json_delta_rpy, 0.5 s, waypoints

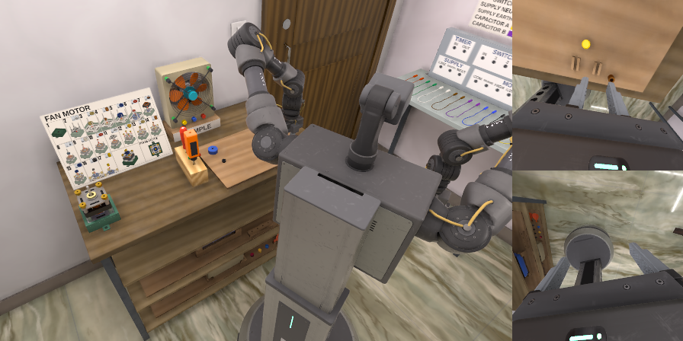R 342 -180 914, 0 0 -100, 0 -100 0, 110. L 411 392 907, 0 0 -100, 94 -34 0, 34. Base. Camera -587 -133 1762, 61 42 -67, 58 -81 2

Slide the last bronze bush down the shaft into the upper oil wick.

{"right": {"position": {"x": -0.4, "y": 0.4, "z": 0.2}}, "left": {"position": {"x": 30.7, "y": -18.9, "z": -26.0}, "rotation": {"roll": -0.1, "pitch": -0.4, "yaw": -0.1}}, "base": {"forward": 0.1, "left": -0.1, "turn_left": 0.0}}
